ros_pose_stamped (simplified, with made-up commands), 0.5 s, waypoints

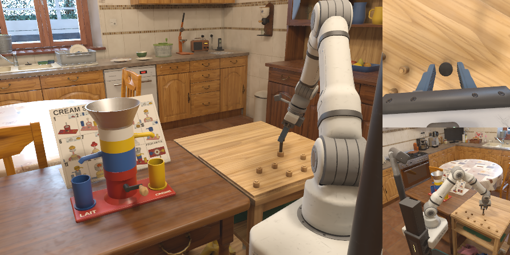R 481 -364 96, 31 14 -94, 41 -91 0, 41. Base. Camera -256 676 582, 75 -57 -33, -61 -79 -3
pose: {position: {x: 0.4811, y: -0.3637, z: 0.0962}, orientation: {x: -0.963, y: -0.206, z: -0.170, w: 0.038}}
gripper: {position: 0.0409}
base: {forward: 0.0000, left: 0.0000, turn_left: 0.000}

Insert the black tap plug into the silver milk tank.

pose: {position: {x: 0.4808, y: -0.3629, z: 0.0966}, orientation: {x: -0.963, y: -0.206, z: -0.170, w: 0.038}}
gripper: {position: 0.0000}
